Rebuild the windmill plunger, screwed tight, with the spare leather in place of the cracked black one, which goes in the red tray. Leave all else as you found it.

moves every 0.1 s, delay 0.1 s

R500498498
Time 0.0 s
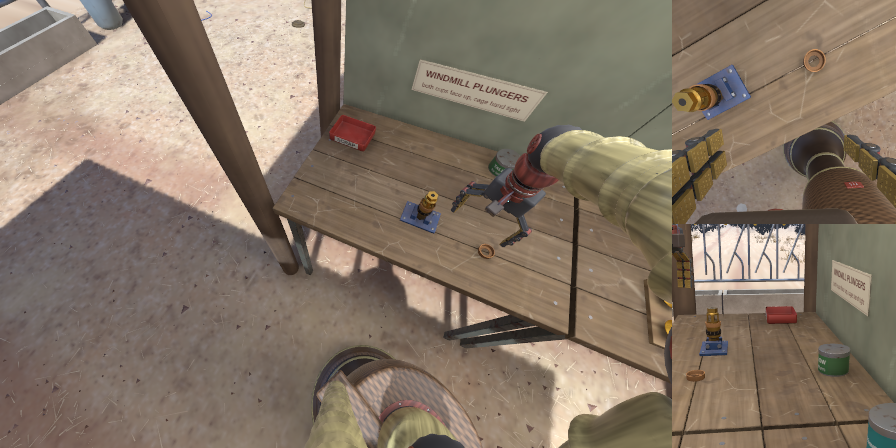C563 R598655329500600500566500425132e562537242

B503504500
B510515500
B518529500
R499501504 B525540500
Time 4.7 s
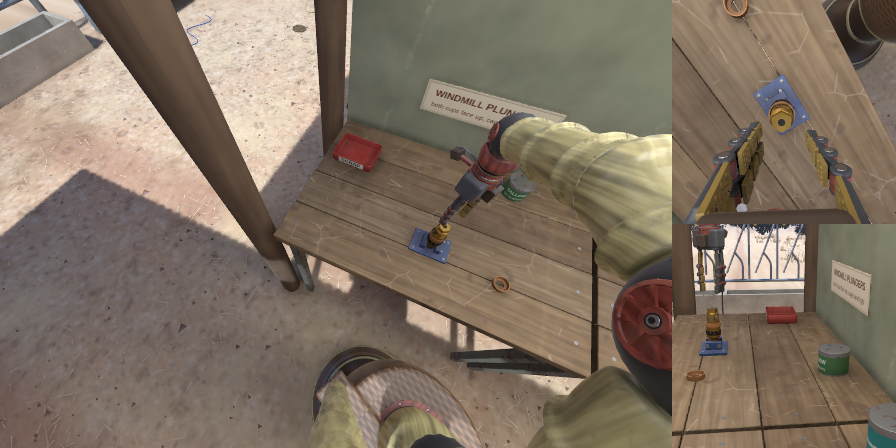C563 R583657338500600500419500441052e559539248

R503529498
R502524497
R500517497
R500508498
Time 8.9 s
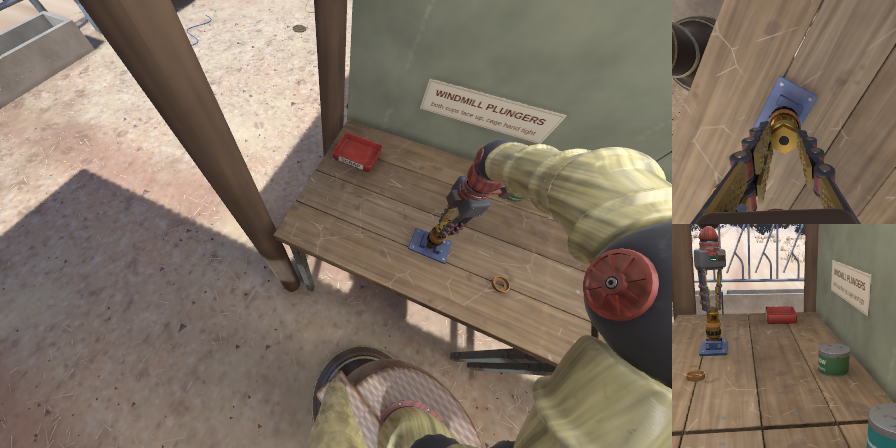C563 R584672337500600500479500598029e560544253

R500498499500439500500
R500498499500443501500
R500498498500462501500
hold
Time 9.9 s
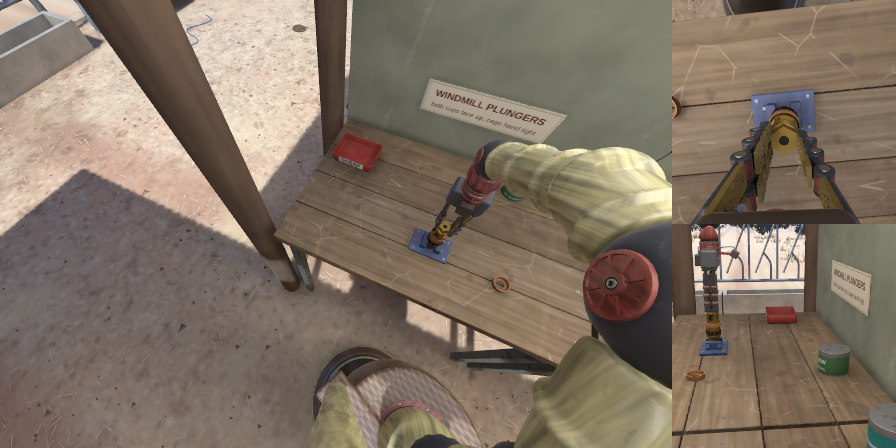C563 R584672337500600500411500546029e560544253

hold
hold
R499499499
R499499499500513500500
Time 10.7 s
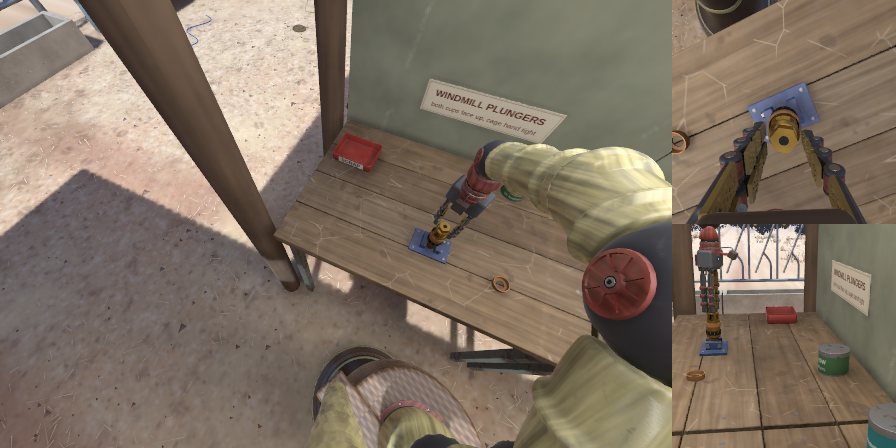C563 R584672337500600500438500579043e561544253

R500498499500562499500
R500498499500562499500
R499498499500562500500
R500499498500562500500
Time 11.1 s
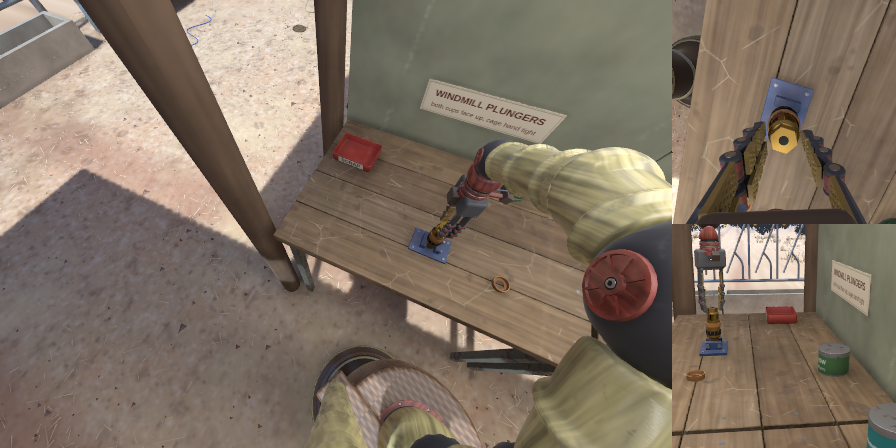C563 R584672337500600500520500598043e560544253

R500499498500563500500
R500499498499563500500
R500498498499562500500
R500498499500562499500
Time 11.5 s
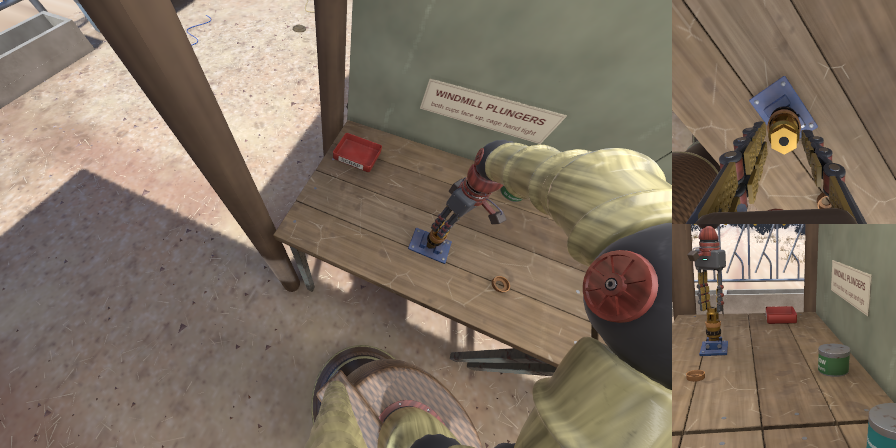C563 R584672337500600500588500547043e560544253

R500498499500562499500
R499498498500562500500
R500498498500562500500
R500498498500562500500
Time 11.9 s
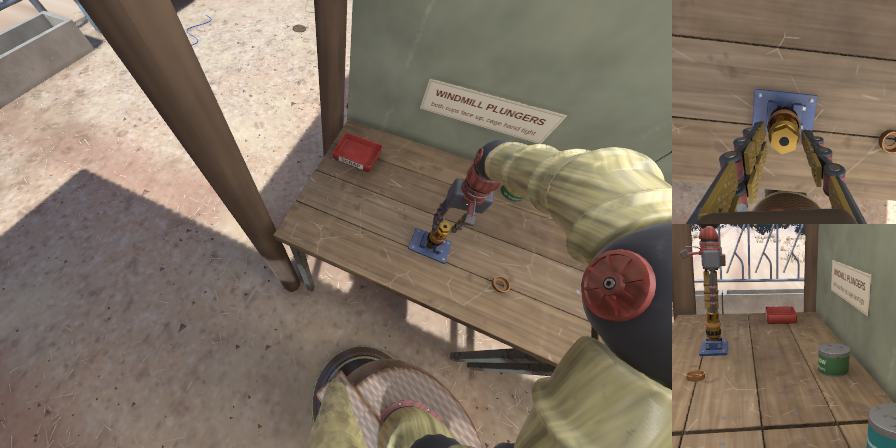C563 R584672337500600500593500463043e560544253

R500498498500562500500
R500498498500562500500
R500499498500563500500
R500499499500563500500
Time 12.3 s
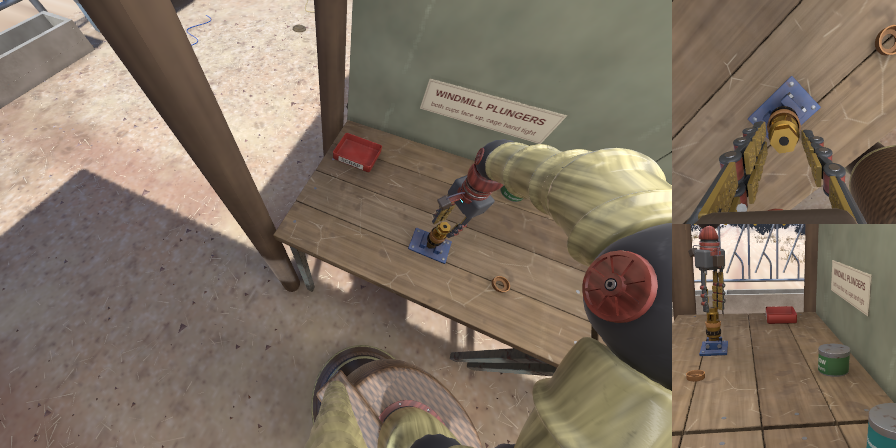C563 R584672337500600500531500405043e560544253

R500498499500562500500
R499498499500562499500
R499498498499562499500
R499498498500549500460
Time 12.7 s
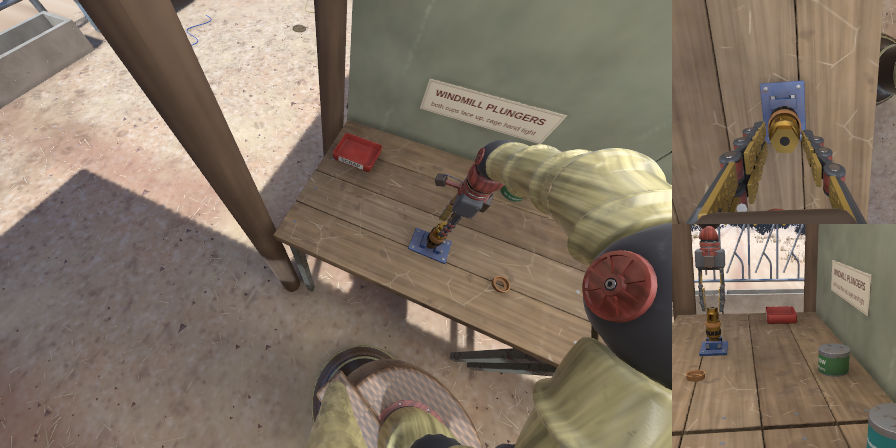C563 R584672337500600500447500415043e560544253

R500498499500526500460
R500498498500508500460
hold
R500498498501500500463
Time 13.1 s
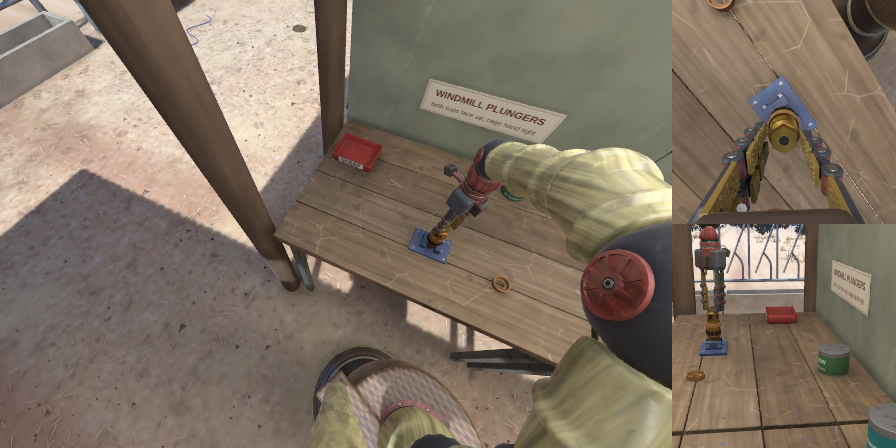C563 R584672337500600500415500447033e560544253

Re503498507
hold
hold
hold
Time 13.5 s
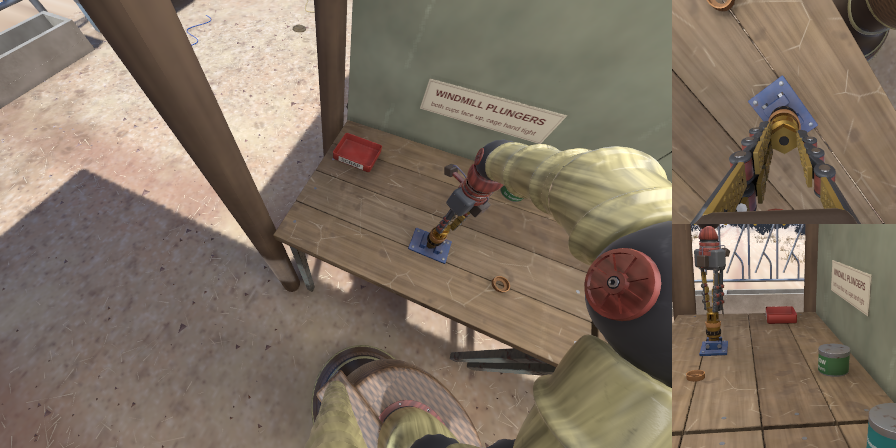C563 R584672337500600500415500447029e560543253

hold
R500499499500486500500
R500499499500463500500
R500498499500445500500
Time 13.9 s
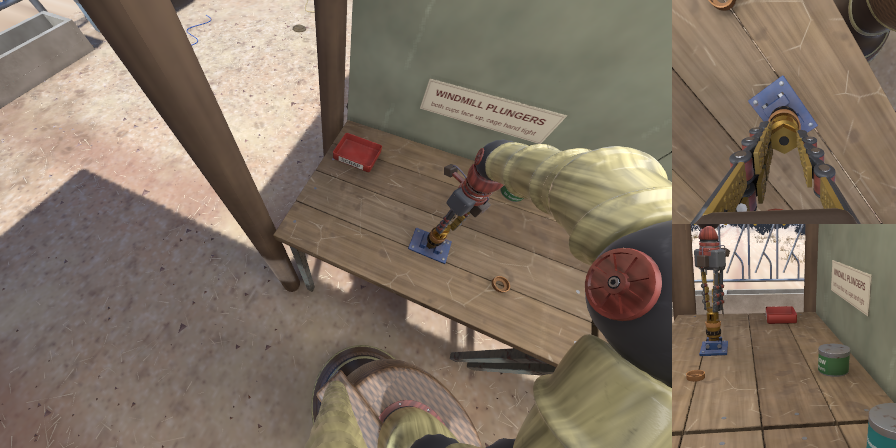C563 R584672337500600500419500442029e561543253

R500498498500439500500
R500498498500438500500
R500499498500438501500
R500499498500438501500
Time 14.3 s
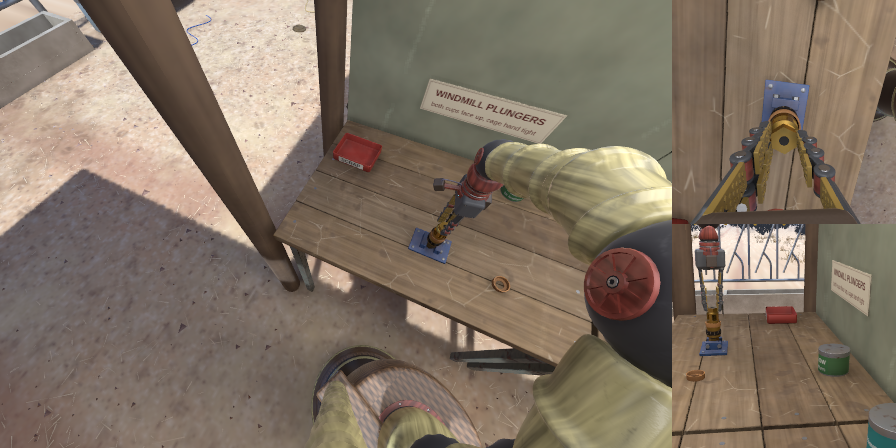C563 R584672337500600500486500401029e561543253

R500499499500438501500
R500499499500438501500
R500499499500437501500
R500499499500437501500
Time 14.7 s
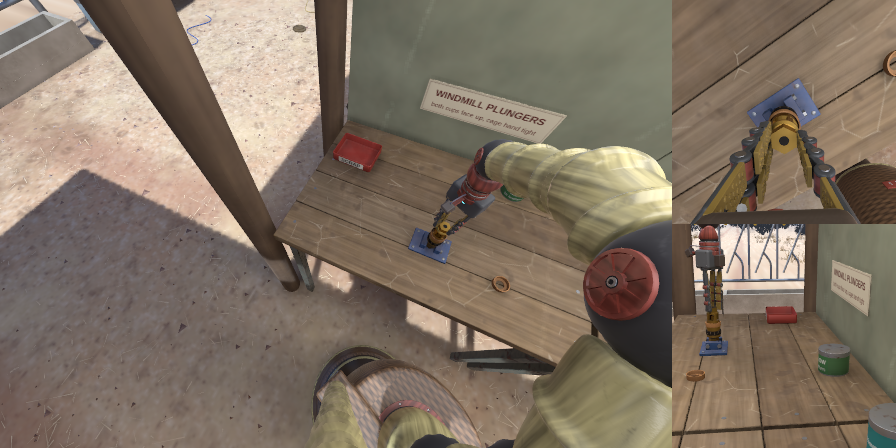C563 R584671338500600500566500425029e561543254

R500499499500438501500
R500499499500438501500
R500499499500438501500
R500499499500437501500
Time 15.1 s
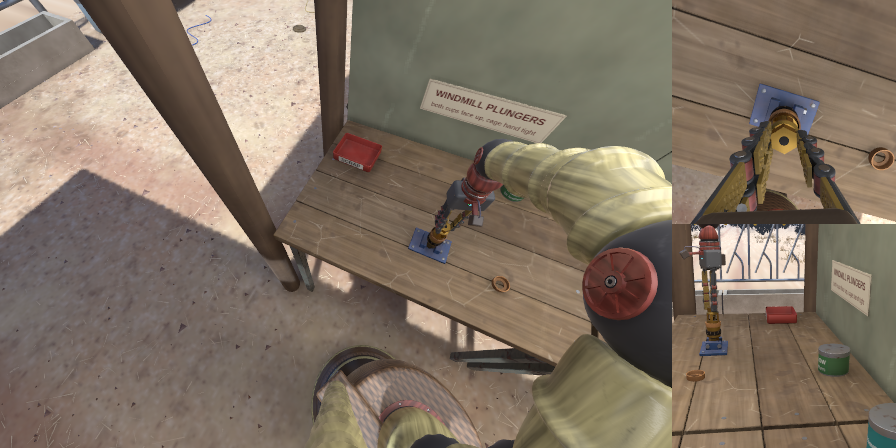C563 R584671338501600500600499503029e561544254

R500499499500437501500
R500499499500438501500
R500499499500438501500
R500499499500438501500
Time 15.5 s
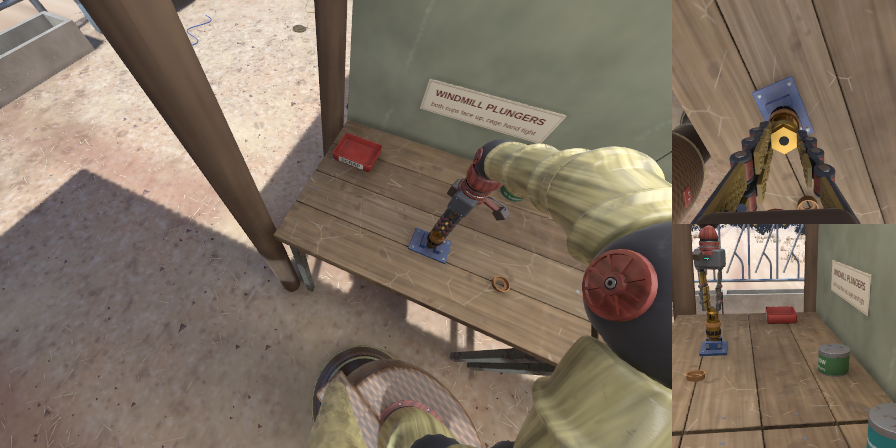C563 R584671338501600500562499578029e560544253

R500499499500438501500
R500499499500438501500
R500499499499437501500
R500499499499437501500
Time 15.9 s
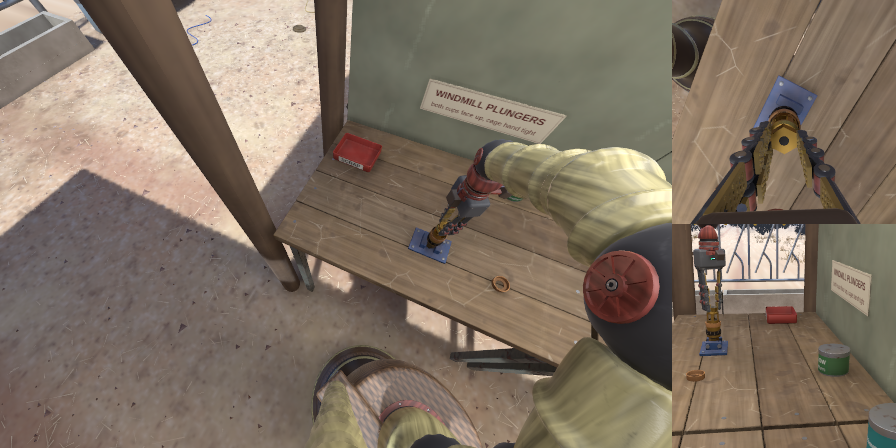C563 R584671338501600501480500598029e560543253

R500499499500438501500
R500499499500451501500
R500499499500474501500
hold
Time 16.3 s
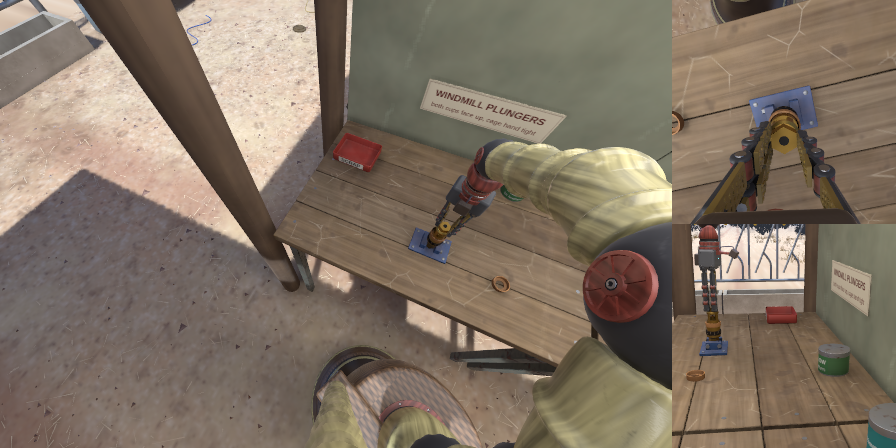C563 R584671338500600500415500552029e560544253

R500499499500499500500
hold
hold
R500499499500501500514
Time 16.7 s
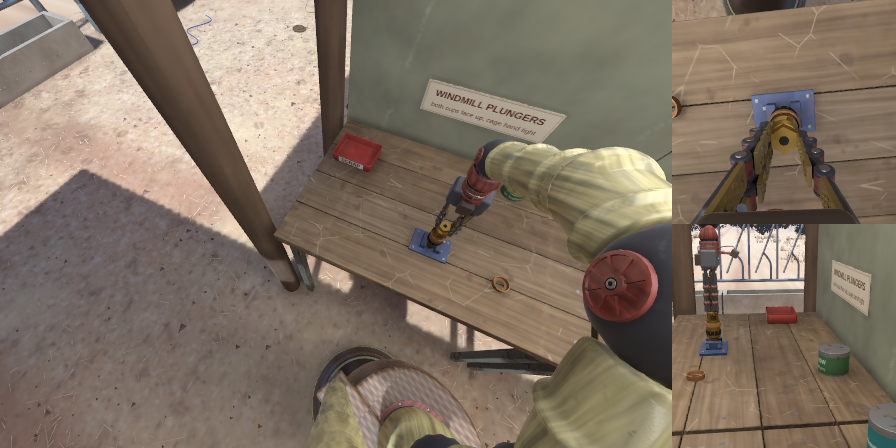C563 R584671338500600500411500546029e560544253

hold
hold
hold
hold
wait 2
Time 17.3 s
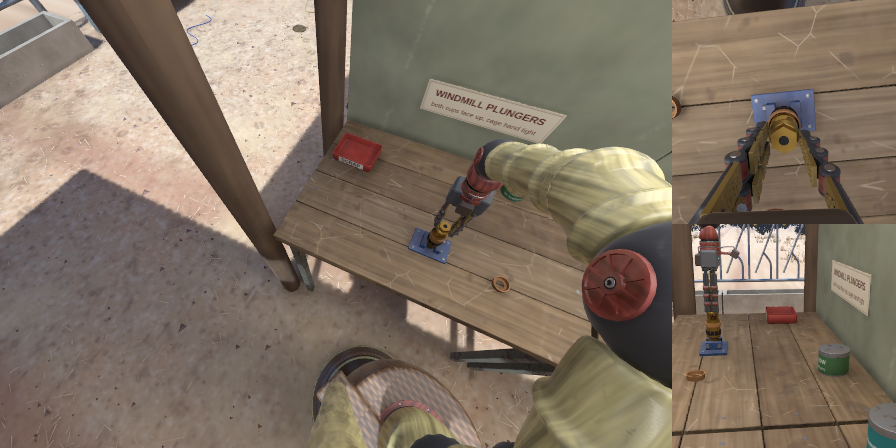C563 R584672338500600500411500546040e560544253

hold
R500498498500504500500
R500498498500524500500
R500499498500546500500
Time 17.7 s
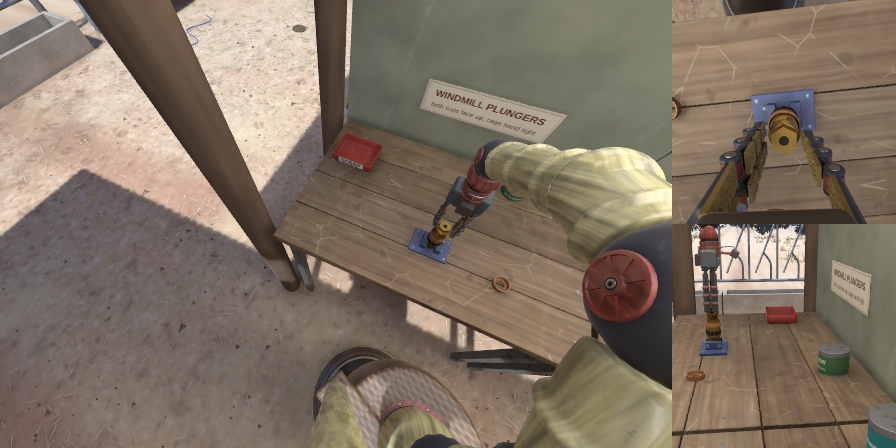C563 R584671337500600500412500548043e560544253

R500499498500559500500
R500498499500562500500
R500498499500563500500
R499498499500563499500
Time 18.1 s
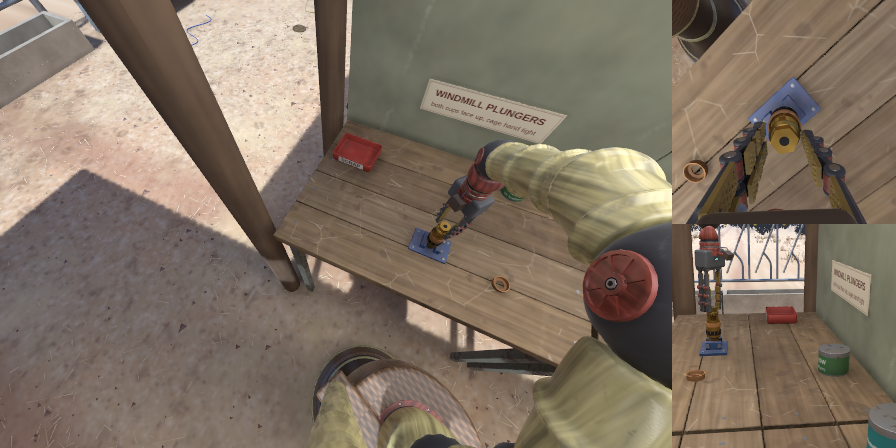C563 R584671337500600500467500594043e560544253

R499499498500562499500
R499498498500562500500
R500498498500562500500
R501498498500562500500
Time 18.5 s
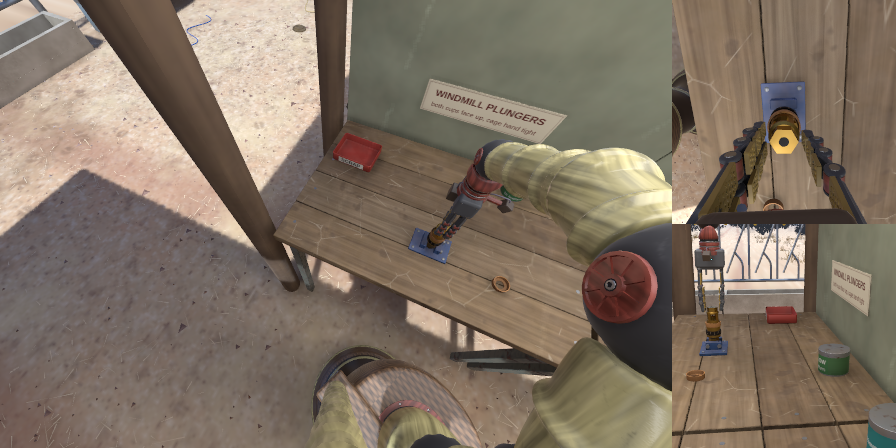C563 R584672337500600500551500586043e560544253

R500499499499562500500
R500499499500562500500
R500498499500562500500
R500498498500562500500
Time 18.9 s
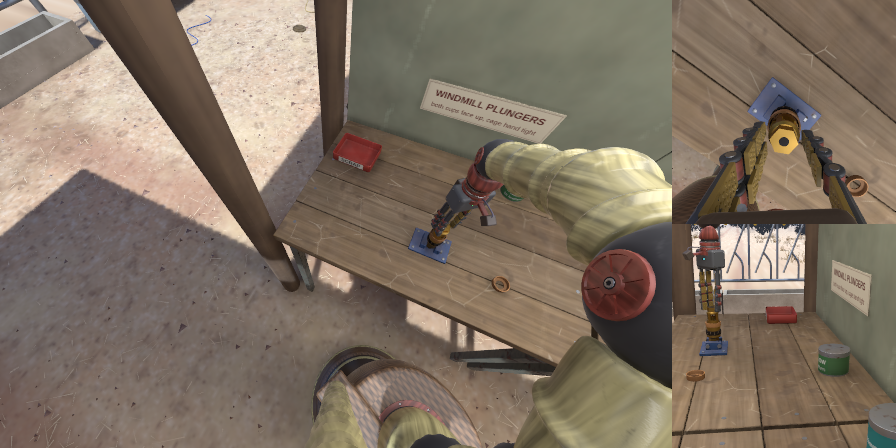C563 R584672338500600500599500516043e560544253

R500498498499563500500
R500498498499563499500
R500498498500562499500
R499498498500562500500
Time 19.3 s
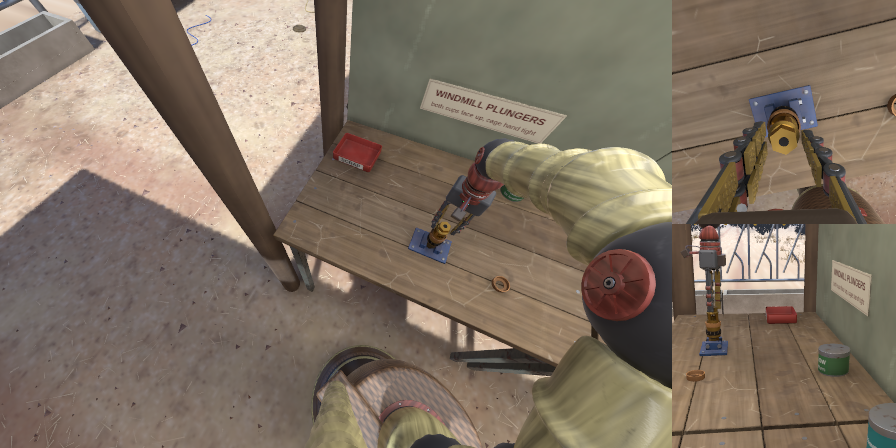C563 R584671337500600499576500435043e560544253

R499498498500562500500
R500498499500562500500
R500499499500562499500
R500499498500562499500
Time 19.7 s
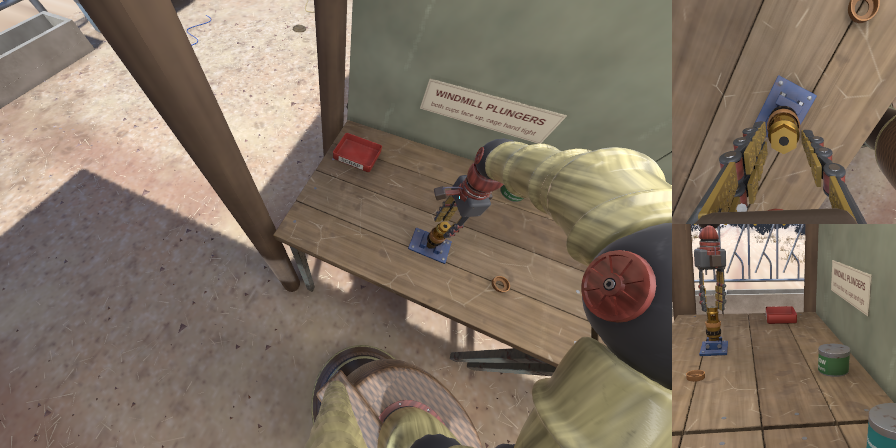C563 R584671337500600500499500400043e560544253

R500498498500562500500
R500497498500559500460
R500498499500538500460
R499498499500516500460
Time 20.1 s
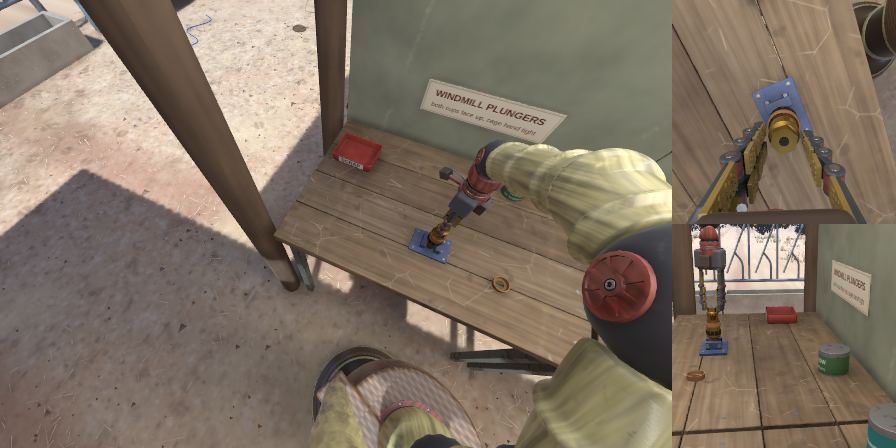C563 R584671337500600500419500442043e561544253

hold
R500498498
R500498498500499499462
hold
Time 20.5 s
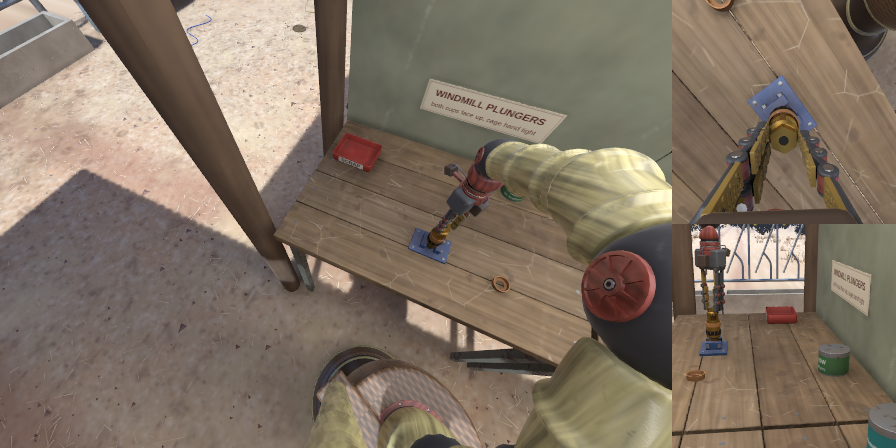C563 R584671337500600500415499447031e560544253

hold
hold
hold
R500498498501496500500
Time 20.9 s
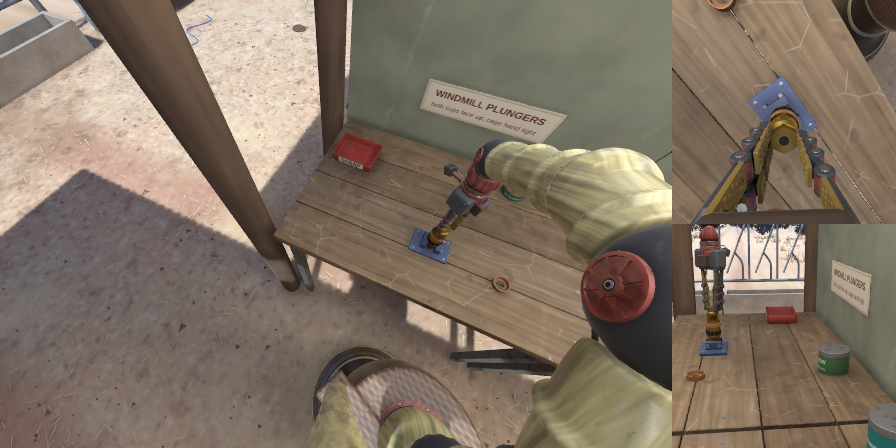C563 R584671337500600500416500446029e560544253

R500498498501476500500
R500498498501454501500
R500498498501441501500
R500498498500438501500
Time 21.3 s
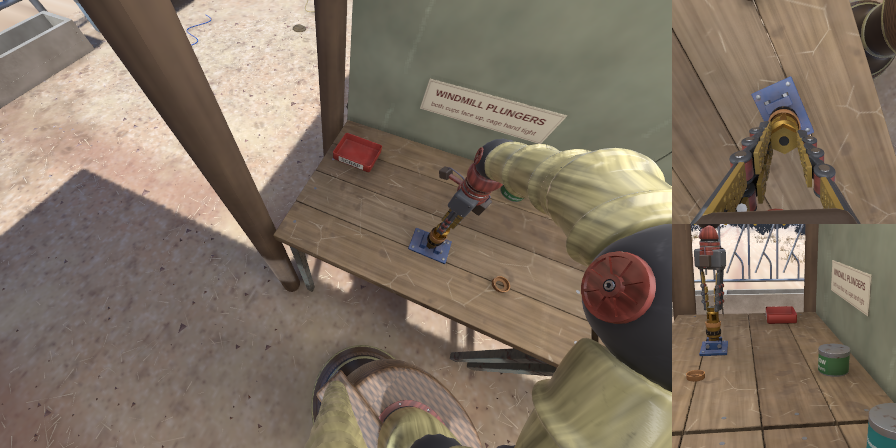C563 R584671337500600500436500423029e560544253

R500498498500437501500
R500498498500437501500
R500498499500438501500
R500498499500438501500
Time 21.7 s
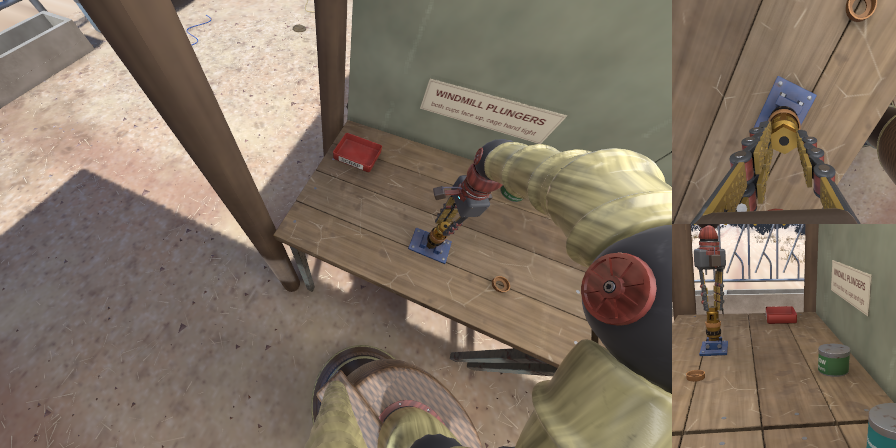C563 R584671337501600500518500402029e560544253

R500498499500438501500
R500498499500438501500
R500498499500438501500
R500498499500437501500
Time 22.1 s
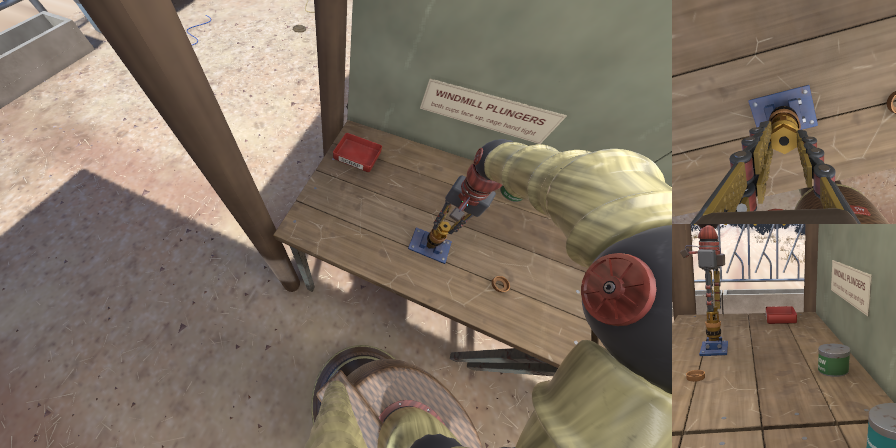C563 R584671337501600500587500450029e560544253

R500498499500437501500
R500498499500438501500
R500499499500438501500
R500499499500438501500
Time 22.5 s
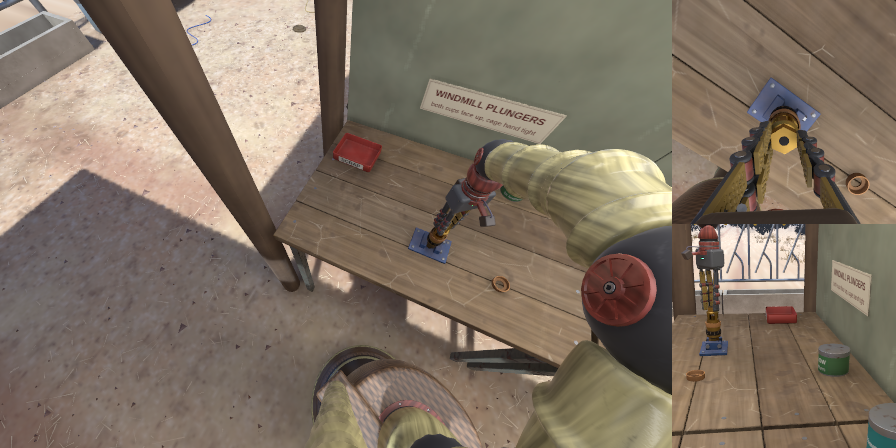C563 R584671337501600500594499535029e560544253

R500499499500437501500
R500499499499437501500
R500499499499438501500
R500499499500438501500
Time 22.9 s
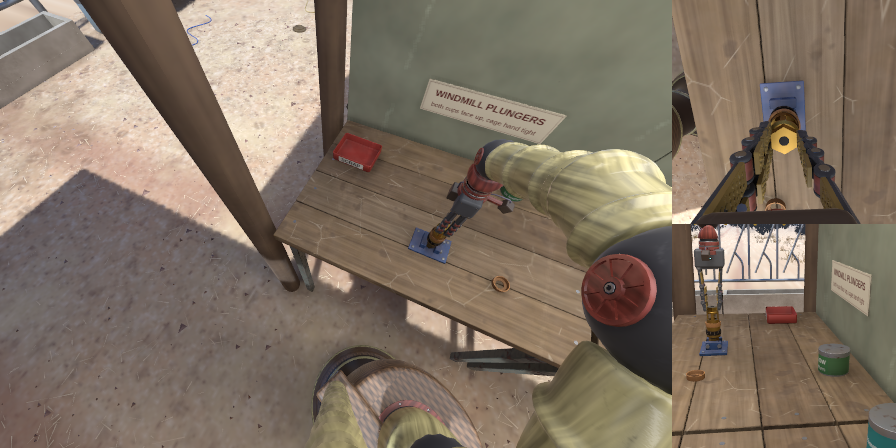C563 R584671338501600501533499594029e560544253

R500499499500438501500
R500499499500437501500
R500499499500438501500
R500499499500442500500
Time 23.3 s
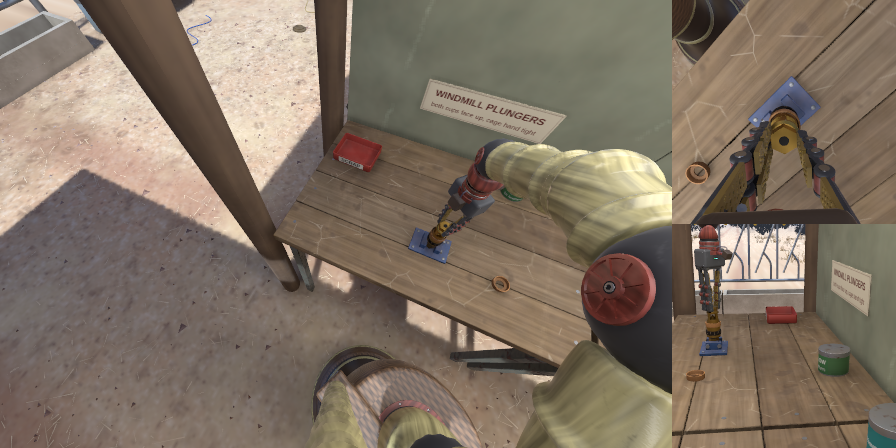C563 R584671338500600500449500586029e560544253

R500499498500462500500
R500499498500484500500
hold
hold
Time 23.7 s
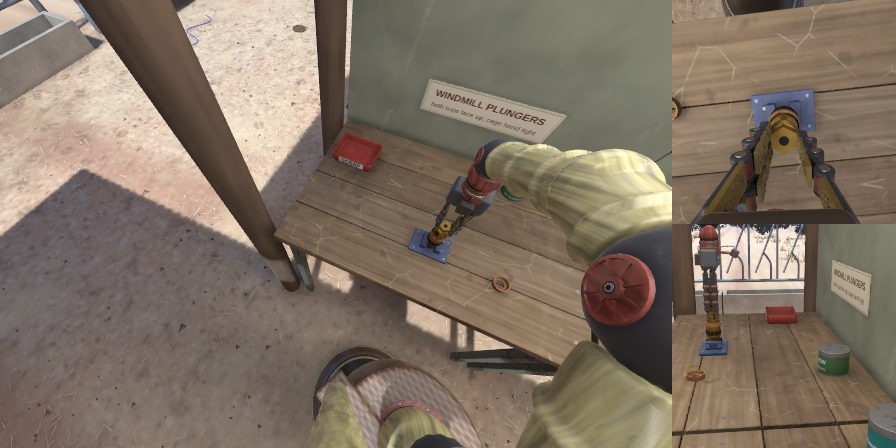C563 R584671338500600500411500547029e560544253

R500499498500500500514
hold
hold
hold
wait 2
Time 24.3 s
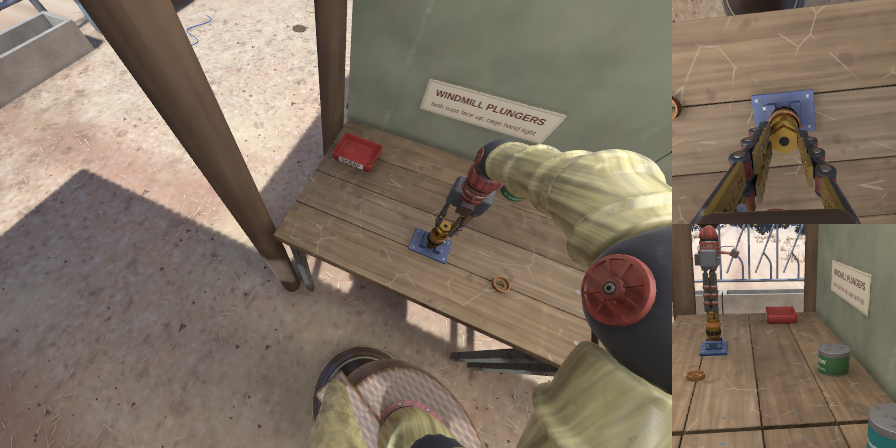C563 R584671337500600500411500546034e560544253

hold
hold
R499498499500504500500
R500498499500524500500
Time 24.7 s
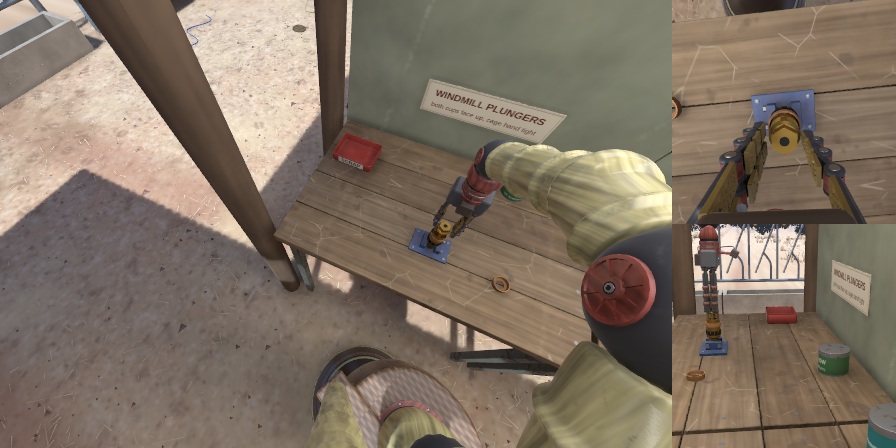C563 R584671337500600500411500546043e560544253

R500498499500546500500
R500498499500559500500
R500498498500562500500
R500498498500563500500
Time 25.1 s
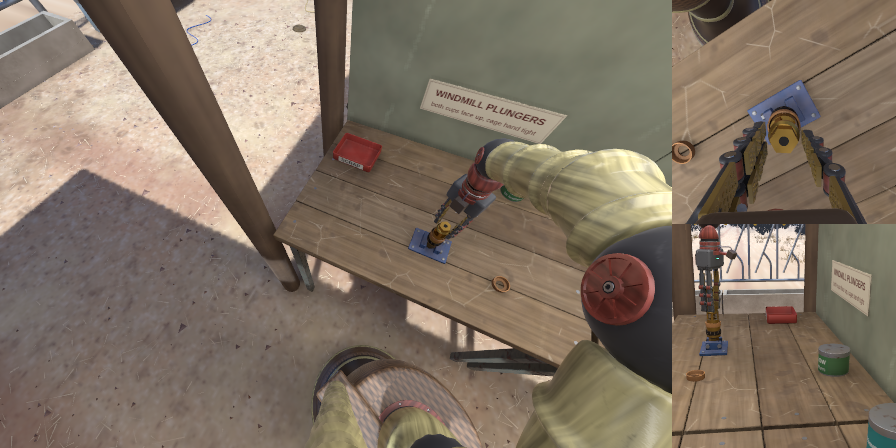C563 R584671337500600500447500585043e560544253

R500498498500563499500
R500498499500562499500
R499498499500562500500
R500498499500562500500
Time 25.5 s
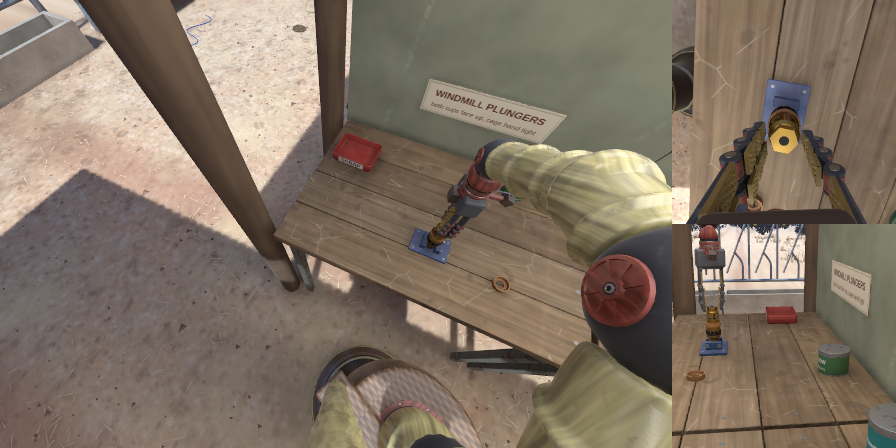C563 R584671337500600500531500595043e560544253

R500498498499562500500
R500498498499562500500
R500499498500563500500
R500499498500563499500
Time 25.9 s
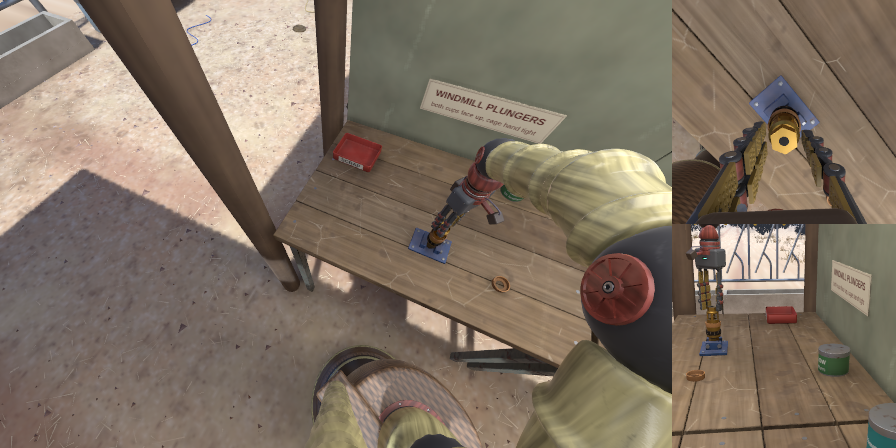C563 R584671337500600500593500537043e560544253

R500498498500562499500
R499497499500562500500
R500498499500562500500
R500499499500562500500
